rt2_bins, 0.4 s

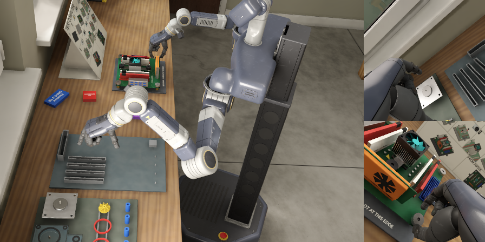R 502 -279 53, 1 0 -100, 86 50 1, 17, tips 15 24 124, 17 69 125, 6 43 74, -10 40 66, -22 39 60. L 379 574 252, 1 1 -100, -94 -34 -1, 72, tips 15 13 123, 15 -106 123, 6 -43 74, -10 -40 66, -21 -39 59. Base. Camera -114 1497 1293, 18 -73 -66, -94 -33 11

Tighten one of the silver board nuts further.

0 128 128 119 128 128 128 208 128 128 128 127 129 128 128 128 128 128 128 128 128 128 128 128 128 128 128 128 128 63 128 128 128 128 128 128 128 128 128 128 128 128 128 128 128 128 128 128
